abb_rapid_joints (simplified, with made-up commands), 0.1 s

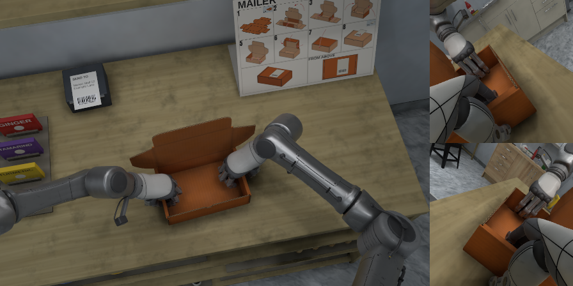R joints 38 47 -40 92 91 -74 -62, 599 -226 18, 0 0 -100, -12 99 0, 28, tips 15 29 134, 25 73 135, 6 73 135, -11 73 131. L joints 80 36 -112 82 -41 20 114, 575 -7 24, 0 0 -100, -7 100 0, 6, tips 17 -42 132, 25 -63 134, 6 -65 133, -11 -65 131. Torso joints 754. Base. Camera 162 -68 1298, 40 -8 -91, -20 -98 0
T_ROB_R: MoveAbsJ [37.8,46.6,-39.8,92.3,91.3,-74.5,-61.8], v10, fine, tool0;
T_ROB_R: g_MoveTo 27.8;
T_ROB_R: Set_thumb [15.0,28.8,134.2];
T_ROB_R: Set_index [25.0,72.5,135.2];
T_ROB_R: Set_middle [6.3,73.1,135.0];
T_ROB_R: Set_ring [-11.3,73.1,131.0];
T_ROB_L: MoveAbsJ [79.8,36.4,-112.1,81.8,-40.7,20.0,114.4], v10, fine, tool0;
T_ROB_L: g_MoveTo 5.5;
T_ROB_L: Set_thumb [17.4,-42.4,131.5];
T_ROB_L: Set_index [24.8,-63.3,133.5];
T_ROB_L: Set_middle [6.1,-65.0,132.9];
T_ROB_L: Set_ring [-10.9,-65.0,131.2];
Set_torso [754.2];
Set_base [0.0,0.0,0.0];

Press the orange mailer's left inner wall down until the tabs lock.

T_ROB_R: MoveAbsJ [37.8,46.7,-40.1,92.7,90.8,-74.4,-61.4], v30, fine, tool0;
T_ROB_R: g_MoveTo 34.2;
T_ROB_R: Set_thumb [14.5,25.8,134.2];
T_ROB_R: Set_index [25.0,81.6,136.2];
T_ROB_R: Set_middle [6.3,75.6,135.0];
T_ROB_R: Set_ring [-11.3,76.1,131.0];
T_ROB_L: MoveAbsJ [79.7,36.2,-112.1,81.6,-40.6,20.1,114.4], v10, fine, tool0;
T_ROB_L: g_MoveTo 0.0;
T_ROB_L: Set_thumb [14.4,-58.4,125.5];
T_ROB_L: Set_index [23.7,-53.7,130.6];
T_ROB_L: Set_middle [6.1,-61.3,133.0];
T_ROB_L: Set_ring [-10.9,-62.8,131.2];
